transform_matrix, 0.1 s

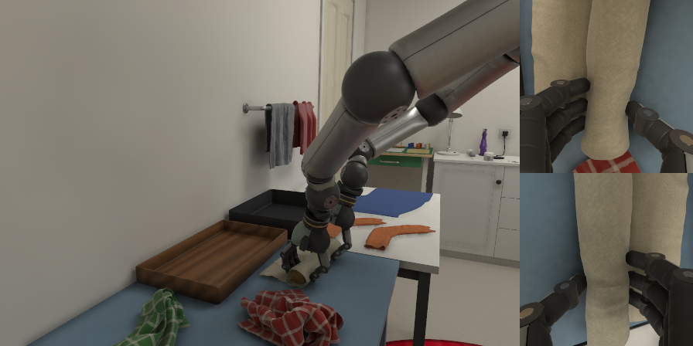R 550 -101 27, 28 18 -94, 96 -5 27, 38, tips 0 -29 145, 23 28 147, 0 27 146, -23 25 147. L 566 47 28, 26 -21 -94, -96 6 -27, 37, tips 0 29 145, 23 -25 146, 0 -26 147, -23 -26 147. Camera 283 869 448, 43 -88 -19, -90 -44 0
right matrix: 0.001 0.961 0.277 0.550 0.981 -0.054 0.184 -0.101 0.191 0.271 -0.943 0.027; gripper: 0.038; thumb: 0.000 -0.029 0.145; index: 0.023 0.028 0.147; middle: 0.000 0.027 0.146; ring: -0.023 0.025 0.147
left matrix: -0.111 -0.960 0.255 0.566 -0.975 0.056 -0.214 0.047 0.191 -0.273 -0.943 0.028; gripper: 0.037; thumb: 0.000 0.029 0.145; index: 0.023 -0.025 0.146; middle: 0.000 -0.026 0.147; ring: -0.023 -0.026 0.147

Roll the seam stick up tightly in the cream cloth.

right matrix: 0.000 0.961 0.277 0.549 0.982 -0.053 0.182 -0.102 0.190 0.271 -0.944 0.028; gripper: 0.023; thumb: 0.000 -0.003 0.135; index: 0.023 0.014 0.143; middle: 0.000 0.014 0.142; ring: -0.023 0.013 0.143
left matrix: -0.111 -0.960 0.257 0.565 -0.975 0.056 -0.213 0.047 0.190 -0.275 -0.943 0.029; gripper: 0.022; thumb: 0.000 0.004 0.136; index: 0.023 -0.013 0.143; middle: 0.000 -0.013 0.143; ring: -0.023 -0.013 0.144
